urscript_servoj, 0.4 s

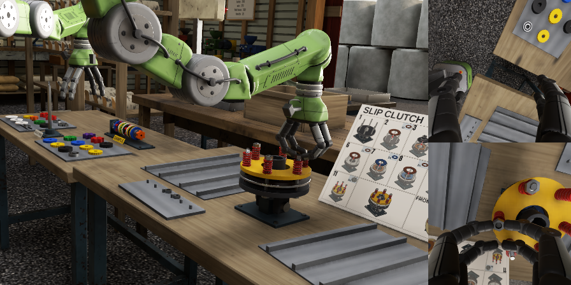R joints 24 20 31 58 127 139 21, 550 -403 979, 0 0 -100, 15 99 0, 13, tips 18 -15 130, 18 14 130, -18 10 129, -18 -10 129. L joints 22 37 40 24 136 125 -61, 622 416 1036, 1 0 -100, 100 9 1, 126, tips 19 74 147, 18 -74 147, -18 -74 146, -18 74 147. Torso joints 819. Base. Camera -482 -799 1250, 83 52 -22, 54 -84 6
servoj([0.4150, 0.3422, 0.5402, 1.0152, 2.2081, 2.4304, 0.3701]) # right
rq_move(229) # right
set_thumb([0.018, -0.015, 0.130]) # right
set_index([0.018, 0.014, 0.130]) # right
set_middle([-0.018, 0.010, 0.129]) # right
set_ring([-0.018, -0.010, 0.129]) # right
servoj([0.3857, 0.6452, 0.6931, 0.4213, 2.3800, 2.1809, -1.0621]) # left
rq_move(0) # left
set_thumb([0.019, 0.074, 0.147]) # left
set_index([0.018, -0.074, 0.147]) # left
set_middle([-0.018, -0.074, 0.146]) # left
set_ring([-0.018, 0.074, 0.147]) # left
set_torso([0.819])
set_base([0.000, 0.000, 0.0000])

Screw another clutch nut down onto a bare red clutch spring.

servoj([0.4474, 0.3805, 0.4176, 1.1323, 2.1662, 2.4920, 1.1951]) # right
rq_move(255) # right
set_thumb([0.018, -0.012, 0.128]) # right
set_index([0.016, 0.010, 0.128]) # right
servoj([0.3860, 0.6441, 0.6948, 0.4214, 2.3794, 2.1819, -1.0631]) # left
set_thumb([0.018, 0.073, 0.148]) # left
set_index([0.018, -0.073, 0.147]) # left
set_middle([-0.018, -0.075, 0.146]) # left
set_ring([-0.018, 0.075, 0.146]) # left
set_base([0.000, 0.000, -0.0003])
